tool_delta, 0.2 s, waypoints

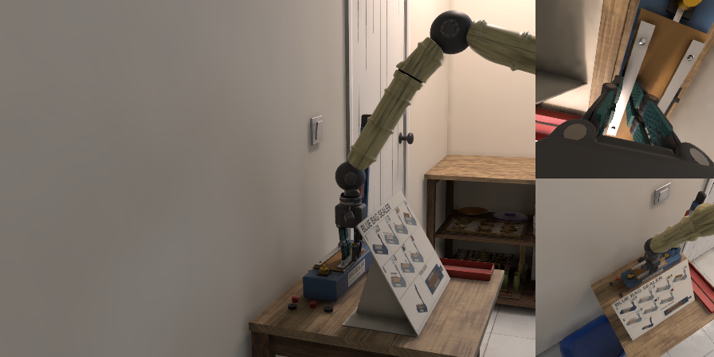R 226 599 1855, 0 100 0, -89 0 45, 17. Base. Camera 691, -1 19 98, 100 3 0

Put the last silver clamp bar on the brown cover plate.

R500500500500500500512 B500500500
